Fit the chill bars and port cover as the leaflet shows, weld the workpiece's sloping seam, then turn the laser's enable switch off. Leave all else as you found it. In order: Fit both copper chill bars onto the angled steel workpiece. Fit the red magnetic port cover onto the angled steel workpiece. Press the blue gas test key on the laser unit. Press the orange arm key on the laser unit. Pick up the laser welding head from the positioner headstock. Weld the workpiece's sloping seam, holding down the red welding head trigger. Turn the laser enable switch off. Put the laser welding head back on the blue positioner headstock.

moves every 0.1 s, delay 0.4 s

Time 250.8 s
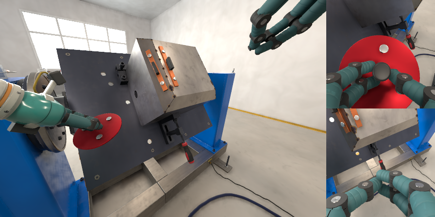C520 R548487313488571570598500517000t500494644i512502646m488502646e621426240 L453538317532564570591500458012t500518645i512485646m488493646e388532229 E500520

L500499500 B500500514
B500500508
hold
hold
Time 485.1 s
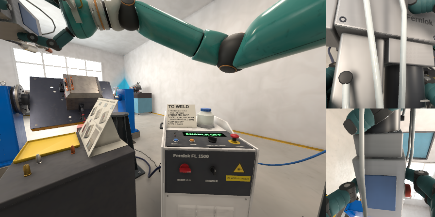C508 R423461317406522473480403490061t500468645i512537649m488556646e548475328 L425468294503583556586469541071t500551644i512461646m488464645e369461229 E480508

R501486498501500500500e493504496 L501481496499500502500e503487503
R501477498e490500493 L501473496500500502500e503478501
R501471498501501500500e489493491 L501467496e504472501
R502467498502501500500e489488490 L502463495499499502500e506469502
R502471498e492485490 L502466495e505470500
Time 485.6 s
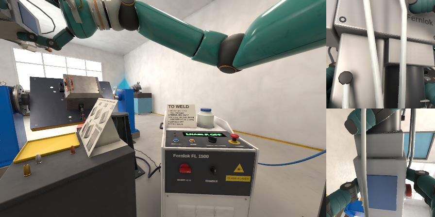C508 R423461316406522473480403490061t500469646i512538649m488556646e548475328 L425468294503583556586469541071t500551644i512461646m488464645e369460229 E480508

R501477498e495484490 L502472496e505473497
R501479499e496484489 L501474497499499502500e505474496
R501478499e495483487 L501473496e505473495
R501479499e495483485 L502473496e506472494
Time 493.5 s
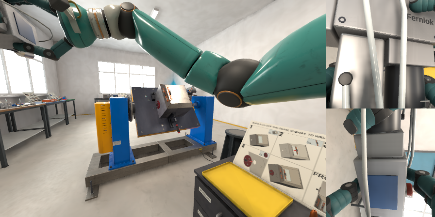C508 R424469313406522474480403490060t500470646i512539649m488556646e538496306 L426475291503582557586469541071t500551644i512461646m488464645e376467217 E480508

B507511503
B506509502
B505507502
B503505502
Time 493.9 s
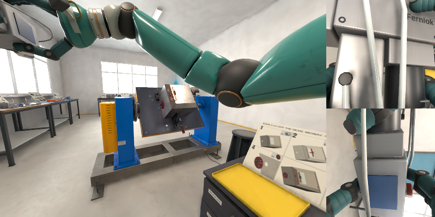C508 R424469313406522474480403490060t500470646i512539649m488556647e538496306 L426475291503582557585469541071t500551644i512461646m488464645e376467217 E480508

B502503501
hold
B503500500
B506499500
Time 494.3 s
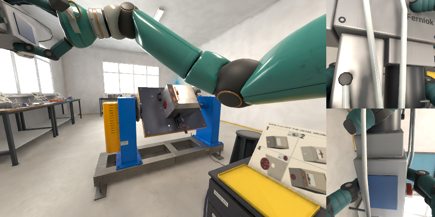C508 R424469313406522474480403490060t500470646i512539649m488556647e538496306 L426475291502582557585469541071t500551644i512461646m488464645e376467217 E480508

B511498500
B515496500
B520495501
B524495501
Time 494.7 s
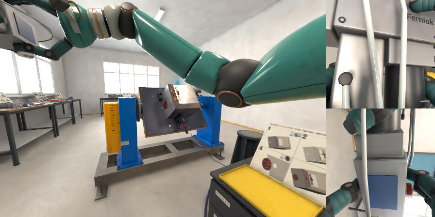C508 R424469313406522474480403489060t500470646i512539649m488556647e538496306 L426475291502582557585469541071t500551644i512461646m488464645e375467217 E480508

L500494497499501502500 B528494501
B532493501
B535492501
L501494498 B539492501
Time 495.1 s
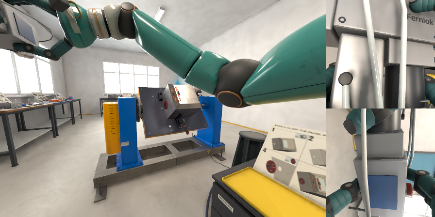C508 R424469313406522474480403490060t500470646i512539649m488556647e538496306 L426475290502582557585469542071t500551644i512461646m488464645e375467217 E480508

B543491501
B546490502
B549489502
B553488502
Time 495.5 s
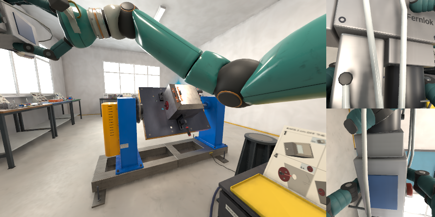C508 R424469313406523474480403489060t500470646i512539649m488556646e538496306 L426475290503582557586468541071t500551644i512461646m488464645e375467217 E480508

B556488502
B558487502
B561487502
B563486502
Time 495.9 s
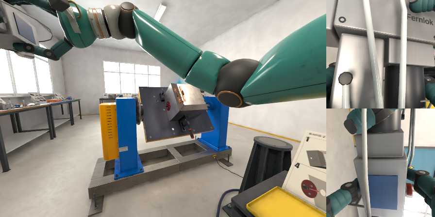C508 R424469313406523474479403490060t500470646i512539649m488556647e538496306 L426475290503582557586468541071t500551644i512461646m488464645e375467217 E480508

B565486502
B567485502
B569485502
B571485502
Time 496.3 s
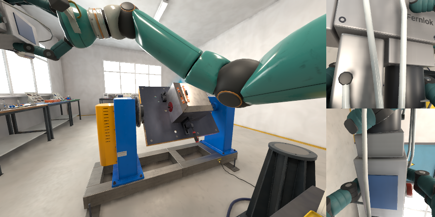C508 R424469313406523474479403490060t500470646i512539649m488556647e538496306 L426475290503582557586469541071t500551644i512461646m488464645e375467217 E480508

B572484502
B572484502
B573484502
B573484503
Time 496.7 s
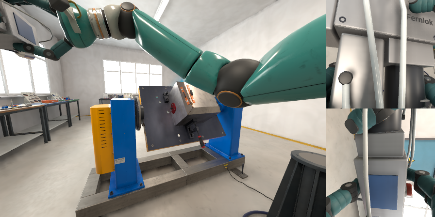C508 R424469313406523474479403490061t500470646i512539649m488556646e538496306 L426475290503582557586469541071t500551644i512461646m488464645e375467217 E480508

B573484503
B573484502
B573484502
B572484502
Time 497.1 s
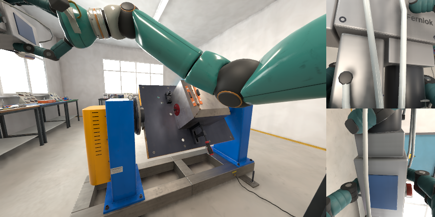C508 R424469313406523474479403490061t500470646i512539649m488556646e538496306 L426475290503582557586469541071t500551644i512461646m488464645e375467217 E480508

B571485502
B570485502
B569485503
B567485503
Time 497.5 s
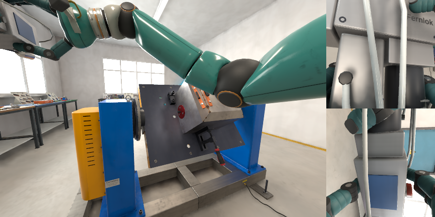C508 R424469313406523474479403490061t500470646i512539649m488556646e538496306 L426475290503582557586469541071t500551644i512461646m488464645e375467217 E480508

B565486502
B563486502
B561487502
B559487502
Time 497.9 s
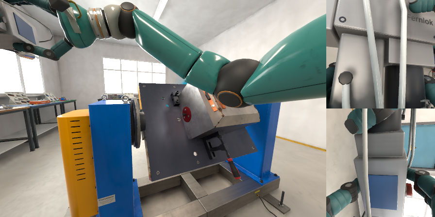C508 R424469313406523474479403490061t500470646i512539649m488556647e539496306 L426475290503582557586469541071t500551644i512461646m488464645e375467217 E480508

B556488501
B553488502
B549489502
B546490502
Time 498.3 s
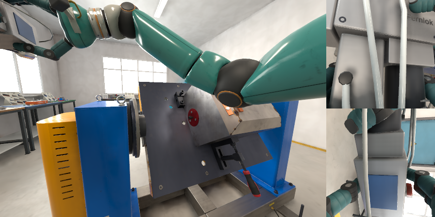C508 R424469313406523474479403490061t500470646i512539649m488556647e538496306 L426475290503582557586469541071t500551644i512461646m488464645e375467217 E480508

B543491501
B539491501
B535492501
B531493501
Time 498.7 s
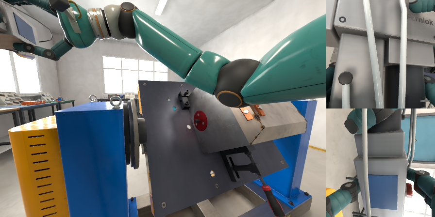C508 R424469313406523474479403490060t500470646i512539649m488556647e538496306 L426475291503582557586469541071t500551644i512461646m488464645e375467216 E480508

B528494501
B524495501
B519496501
B515497500
